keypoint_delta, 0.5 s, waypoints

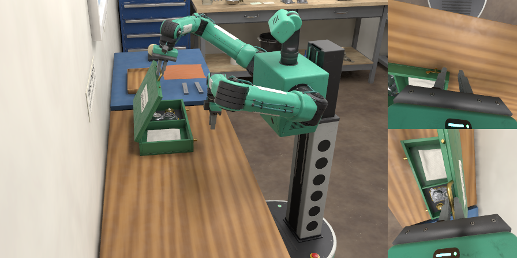R -162 754 1930, -26 97 -3, -96 -26 -13, 10. L 73 927 1740, -8 100 0, 12 1 -99, 30. Base. Camera 1064, 0 48 88, 100 1 0

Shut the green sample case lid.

R574566510521501503528508504 L500500500500500501500500501 B500500500
